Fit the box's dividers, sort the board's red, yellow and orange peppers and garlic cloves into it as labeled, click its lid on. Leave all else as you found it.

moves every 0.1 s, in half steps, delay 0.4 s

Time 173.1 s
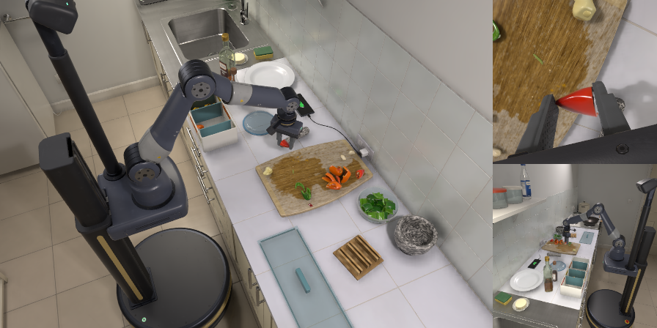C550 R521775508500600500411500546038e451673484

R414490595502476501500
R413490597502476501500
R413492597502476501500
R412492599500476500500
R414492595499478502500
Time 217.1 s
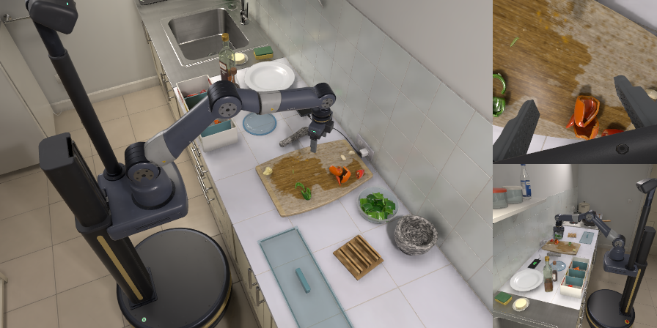C550 R556770502504600500558498581080e472696483

hold
hold
R509512491501502498496
R519530482501506498500
R526552476503510497496
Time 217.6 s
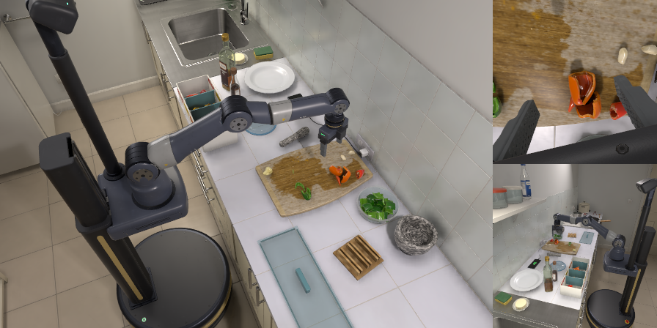C550 R565771497505600500574496567080e478707481

R528566477504512495500
R523570484503508497496
R512568492
R505560498500500500496
R502546501
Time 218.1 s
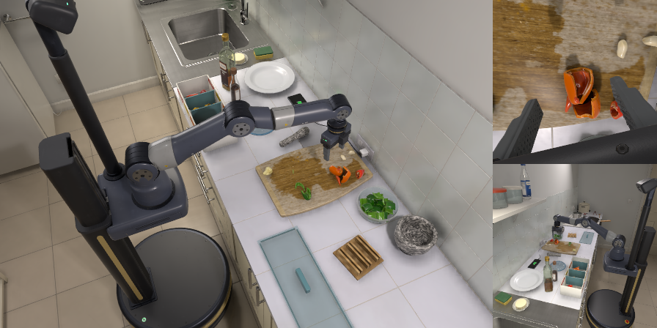C550 R568778494506600501577495564073e481712480

R502538501499500497496
R502530501
R500518500500500500500
hold
hold
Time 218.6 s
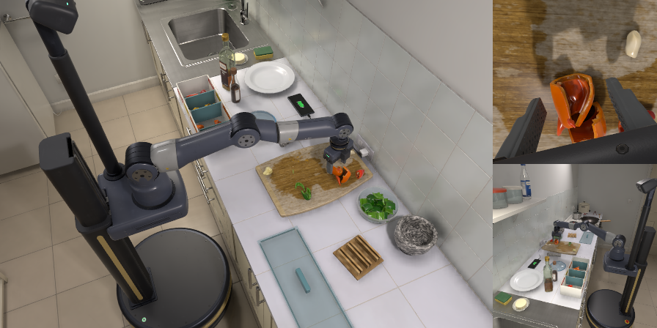C550 R572795492507600502579493561065e485723479

R498496499500500500496
hold
R498498499500500500496
hold
R496498498501500498496
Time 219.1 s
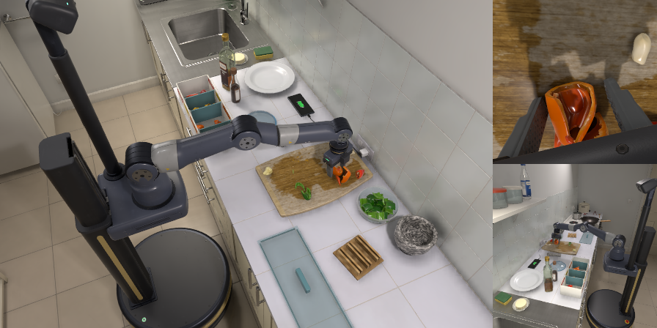C550 R573799492507600501579493561057e485726479

hold
R498498499500500500496
hold
R497500501500500500496
hold
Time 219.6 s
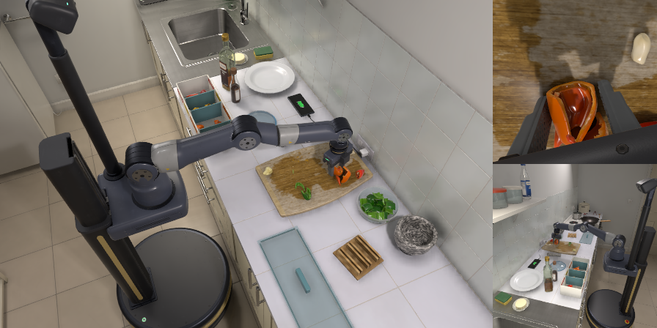C550 R572799492508600502579493561049e485725479

R498496499500500500496
R496482498
R496466498500500500506
R495448498500500500506
R493436497
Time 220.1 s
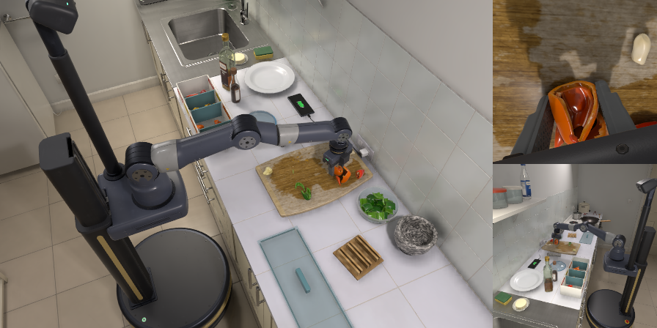C550 R572799492508600502579493561044e485725479

R490426498500500500506
R490426498
R492438499
R495456498
R496478498
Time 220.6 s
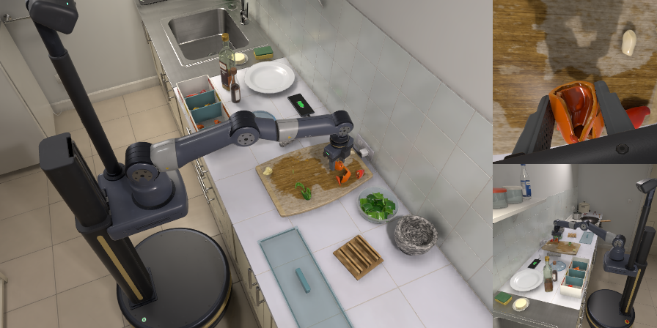C550 R572789492508600502579493561042e484720479

hold
hold
R479498508500498500500
R457496518500496500500
R431492533500492500500
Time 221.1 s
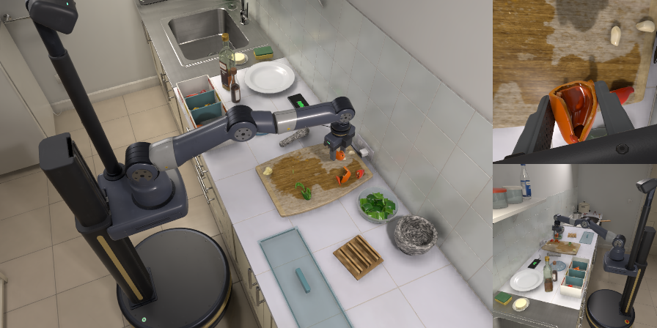C550 R571775492508600501579493561042e482715478

R410496541499490502500
R390496550499488502500
R382496553499488502500
R379496556498488504500
R379496556498488504500
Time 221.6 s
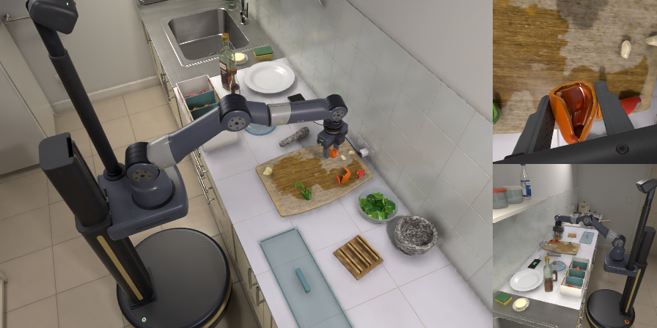C550 R560775497507600502576493564042e472695481

R381496552498486504500
R381496552498486504500
R380496554500486504500
R380496554501488503500
R380496554499488502500
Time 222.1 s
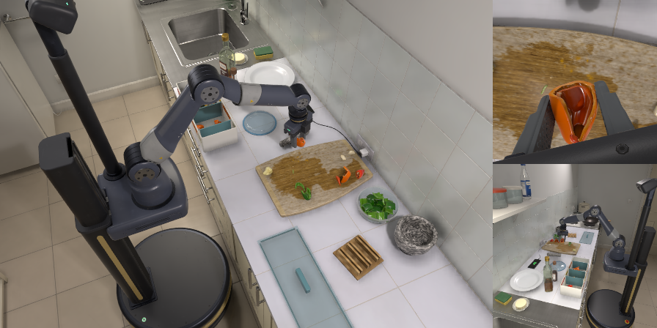C550 R529774512506600501569495572042e452675486

R382496555498488504500
R382496555500486504500
R382496555500486504500
R382496555501486503500
R386496555501488503500
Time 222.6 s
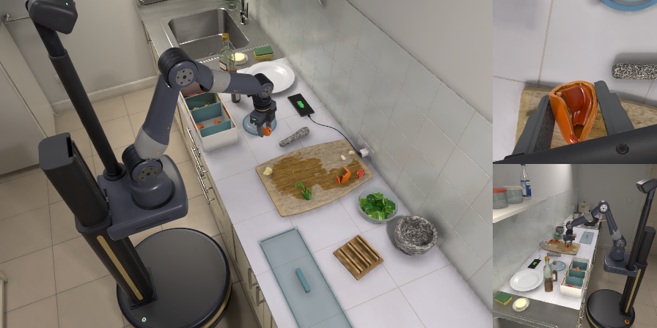C550 R500773525505600501560497580042e437666489

R383498556500488504500
R382500555498488504500
R390500550499488502500
R404500545501488503500
R431502533500492504500
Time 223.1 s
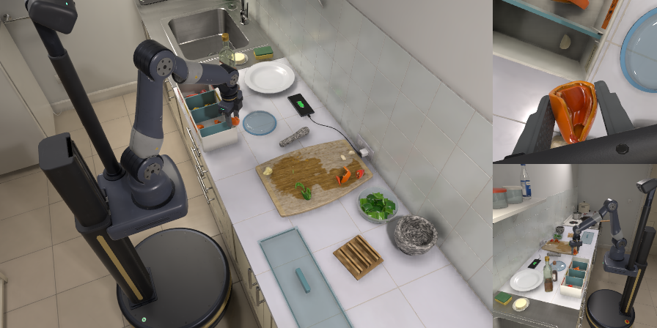C550 R469772541503600501550498587042e421660491

R455502522501494503500
R478500510
hold
hold
hold
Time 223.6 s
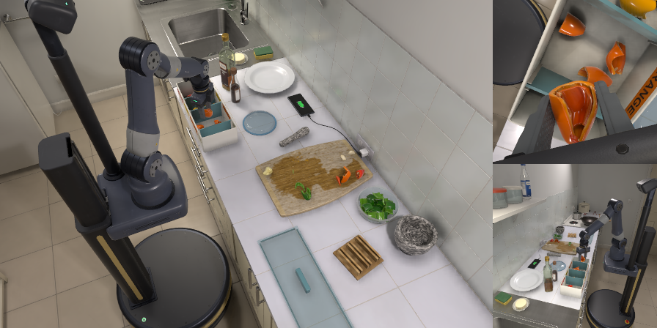C550 R442773553501600500541500591042e411659495

hold
hold
R503498497
hold
hold
hold
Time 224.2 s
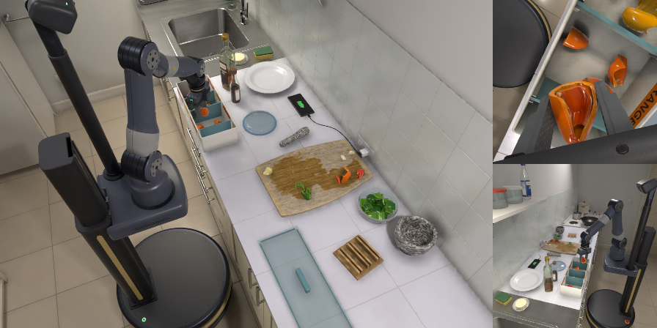C550 R439773555500600500539500592042e411659495

R501514498
R501532498
R501554498
R498568499
R498572499
R501570498
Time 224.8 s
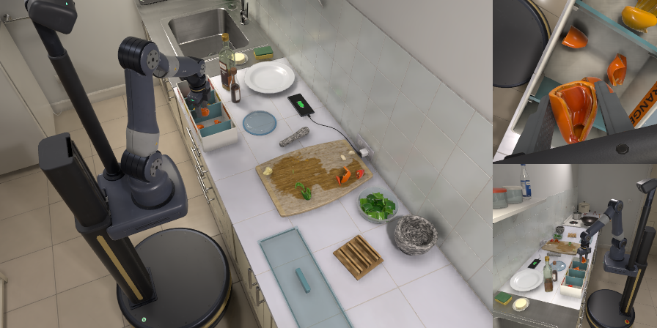C550 R439775555500600500539500592042e412660497

R501560498
R501548498
R499538497
R501530498
R501516498
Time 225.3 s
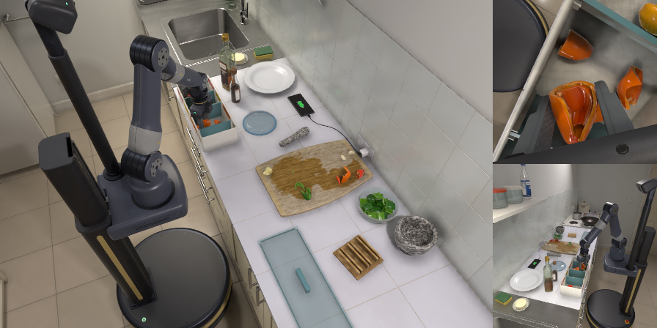C550 R439792555500600500539500592042e416666507

hold
hold
hold
R498500499499500502511
hold
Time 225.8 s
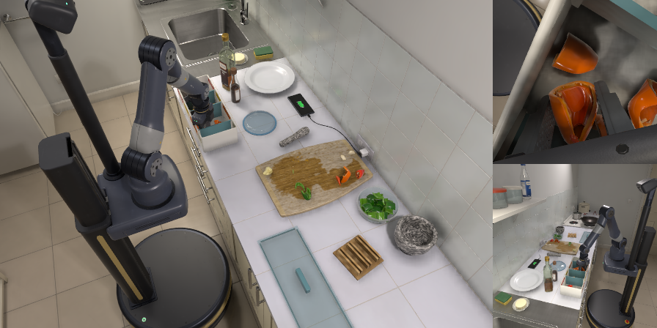C550 R439801555500600500539500592042e419670513

R501498498
hold
R499496497
R499478497
R500458496
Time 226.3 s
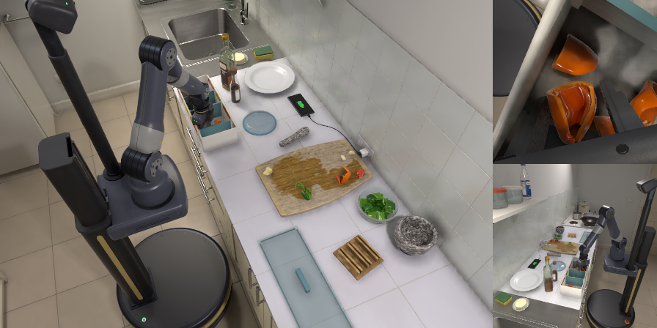C550 R439802555500600500539500592053e420670514

R502436496
R502420496
R504406495
R513402490500500500506
R544422476499508497500
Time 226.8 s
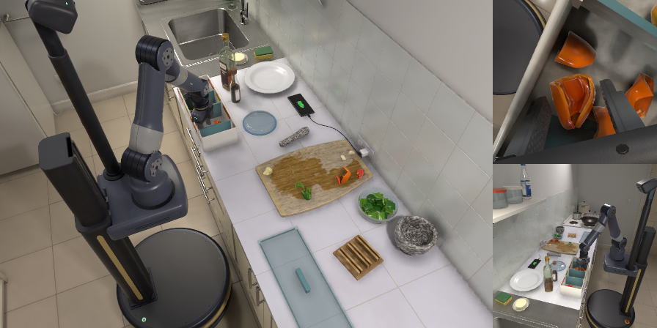C550 R439795554500600500539500592053e418668510

R575448459499516497500
R600470446498518499500
R614482441496518498500
R617492438497518497500
R622496438497518497500
